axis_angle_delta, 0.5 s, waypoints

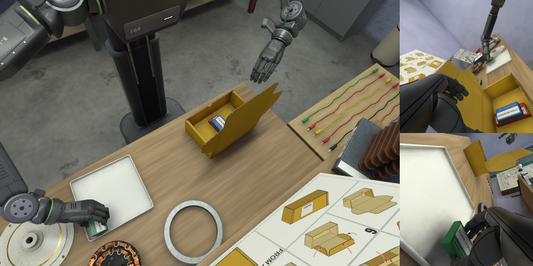R 493 -440 40, 42 2 -91, 14 99 8, 40, tips 12 12 104, 18 65 106, 3 65 106, -10 58 102, -23 67 92. L 417 215 218, 14 -34 -93, -35 86 -37, 62, tips 13 -2 104, 17 -76 105, 4 -77 105, -10 -77 102, -23 -78 90. Base. Camera 724 -277 778, -36 32 -88, 57 82 6

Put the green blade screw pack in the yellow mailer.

right position: -1.4 5.7 9.1; rotation: -0.11 -0.01 0.99 1.6; gripper: 2.5; thumb: 0.1 2.2 -0.5; index: 0.0 -1.2 -0.3; middle: 0.1 -0.7 -0.2; ring: 0.0 0.0 0.0; little: 0.0 -0.2 0.0
left position: -0.1 0.0 0.0; rotation: -0.46 -0.88 0.12 0.1; gripper: 6.2; index: 0.0 0.0 0.0; middle: 0.0 0.0 0.0; ring: 0.0 0.0 0.0; little: 0.0 0.0 0.0
base: 0.0 0.0 0.0
